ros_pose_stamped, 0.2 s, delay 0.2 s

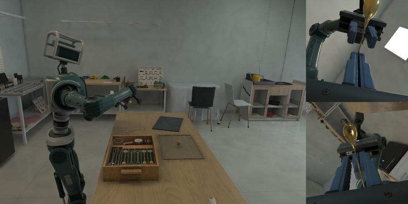R 391 -138 1229, -2 90 -43, -48 -39 -79, 22. L 362 -112 1235, -3 -90 44, 49 37 79, 1. Base. Camera 93 -1541 1577, 33 91 -25, 94 -33 2
right_pose: {position: {x: 0.3911, y: -0.1377, z: 1.2293}, orientation: {x: -0.820, y: 0.204, z: 0.143, w: 0.516}}
right_gripper: {position: 0.0224}
left_pose: {position: {x: 0.3620, y: -0.1123, z: 1.2346}, orientation: {x: 0.514, y: 0.122, z: -0.224, w: 0.819}}
left_gripper: {position: 0.0012}
base: {forward: 0.0000, left: 0.0000, turn_left: 0.000}

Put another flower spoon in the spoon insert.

right_pose: {position: {x: 0.3910, y: -0.1335, z: 1.2277}, orientation: {x: -0.820, y: 0.205, z: 0.143, w: 0.516}}
left_pose: {position: {x: 0.3619, y: -0.1124, z: 1.2347}, orientation: {x: 0.514, y: 0.122, z: -0.225, w: 0.819}}
left_gripper: {position: 0.0002}
